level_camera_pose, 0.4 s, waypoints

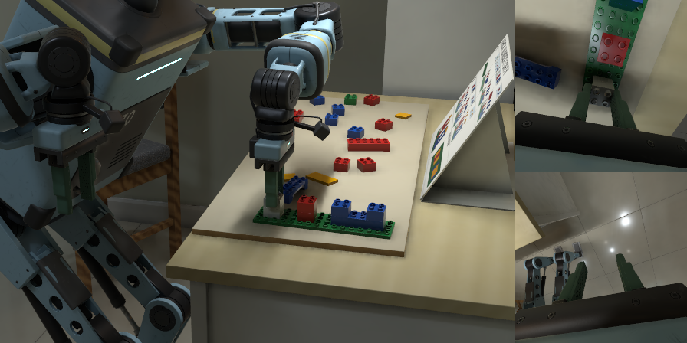R -259 465 1090, 0 100 1, -39 0 -92, 46. L 33 600 1416, 0 100 0, -28 0 -96, 30. Base. Camera 1436, 0 36 93, 100 0 0
R435616522500600501461500408046 L508650604500600500472500404030 B500500500

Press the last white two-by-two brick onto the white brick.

L508650604500600500472500404046
